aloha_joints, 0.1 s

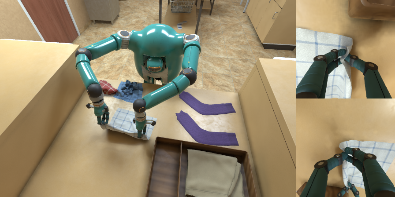R joints 101 57 -81 78 92 -77 -137, 613 -213 100, 18 1 -98, -98 -1 -18, 0, tips 0 -3 142, 12 5 145, -12 6 146. L joints 103 25 -84 57 -92 75 54, 621 13 38, 19 0 -98, 98 0 19, 0, tips 0 5 142, 12 -6 144, -12 -6 144. Torso joints 457. Base. Camera 1015 179 878, -62 -17 -77, -21 98 -5
[1.805, 0.442, -1.470, 0.995, -1.613, 1.309, 0.946, 0.00, 0.000, 0.005, 0.142, 0.012, -0.006, 0.144, -0.012, -0.006, 0.144, 1.764, 0.989, -1.412, 1.359, 1.599, -1.351, -2.387, 0.00, 0.000, -0.003, 0.142, 0.012, 0.005, 0.145, -0.012, 0.006, 0.146, 0.457, 0.000, 0.000, 0.000]

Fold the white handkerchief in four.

[1.796, 0.428, -1.476, 0.959, -1.632, 1.283, 0.929, 0.00, 0.000, -0.009, 0.134, 0.012, 0.005, 0.139, -0.012, 0.007, 0.138, 1.737, 0.940, -1.416, 1.271, 1.571, -1.309, -2.428, 0.00, 0.000, 0.012, 0.134, 0.012, -0.008, 0.139, -0.012, -0.010, 0.138, 0.457, 0.000, 0.000, 0.000]
